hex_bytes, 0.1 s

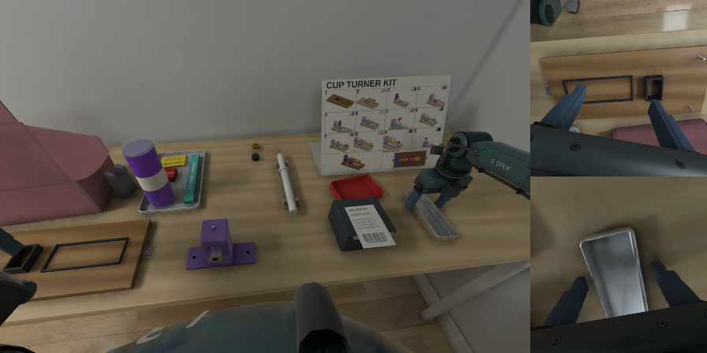R 461 515 413, 1 100 -1, 100 -1 10, 82. L -476 357 201, 0 100 0, -98 0 18, 80. Base. Head 10 44. Camera 537, 0 70 72, 100 0 0

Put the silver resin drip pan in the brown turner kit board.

8017FE80580080080049980080080080080080045D800800800800800
